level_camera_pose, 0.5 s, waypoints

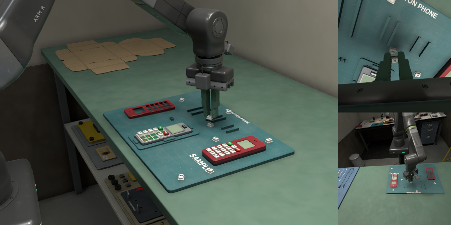R 78 458 1025, 1 100 0, 83 0 -55, 12. Base. Camera 507, -3 40 91, 100 6 0
R519615506501600500583500445012 B500500500

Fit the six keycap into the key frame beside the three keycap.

R505615500500600501592500538009
